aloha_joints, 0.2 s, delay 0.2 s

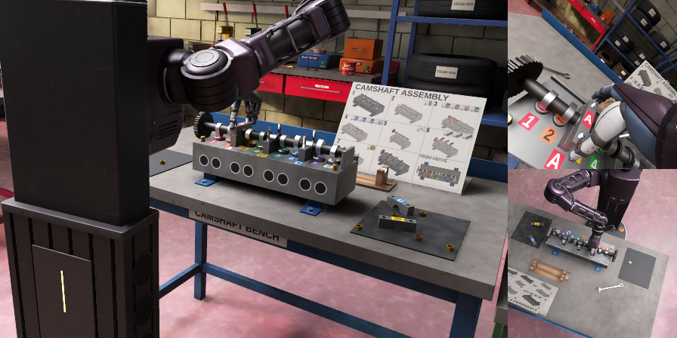R joints -60 147 58 132 59 -73 115, 451 -75 162, 4 3 -100, 99 -16 4, 81, tips 13 -12 103, 21 89 104, 5 88 106, -9 35 48, -18 35 44. Torso joints 640. Base. Camera -731 -566 445, 89 34 -31, 37 -93 5
[-1.052, 2.562, 1.011, 2.300, 1.030, -1.276, 2.010, 1.00, 0.013, -0.012, 0.103, 0.021, 0.089, 0.104, 0.005, 0.088, 0.106, -0.009, 0.035, 0.048, -0.018, 0.035, 0.044, 0.640, 0.000, 0.000, 0.000]

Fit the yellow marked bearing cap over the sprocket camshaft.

[-0.981, 2.552, 1.040, 2.294, 1.124, -1.273, 1.958, 1.00, 0.012, -0.012, 0.103, 0.020, 0.090, 0.104, 0.005, 0.089, 0.105, -0.009, 0.033, 0.055, -0.017, 0.033, 0.049, 0.640, 0.000, 0.000, 0.000]
